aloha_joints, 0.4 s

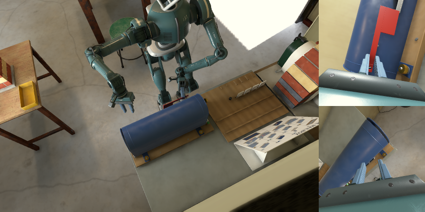R joints 121 78 -109 93 -87 86 48, 473 -473 1067, 29 0 -96, -53 -83 -16, 36. L joints 55 6 -113 97 -43 -84 21, 434 -111 882, 93 -37 2, 0 -5 -100, 15. Torso joints 391. Base. Camera 1036 -450 2023, -47 13 -87, 41 91 -9
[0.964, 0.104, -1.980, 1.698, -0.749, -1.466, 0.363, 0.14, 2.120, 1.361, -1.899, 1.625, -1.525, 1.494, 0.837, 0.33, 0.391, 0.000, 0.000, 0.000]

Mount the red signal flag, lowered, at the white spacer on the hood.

[0.972, 0.108, -1.971, 1.680, -0.744, -1.442, 0.375, 0.08, 2.120, 1.361, -1.899, 1.625, -1.525, 1.494, 0.837, 0.33, 0.391, 0.000, 0.000, 0.000]
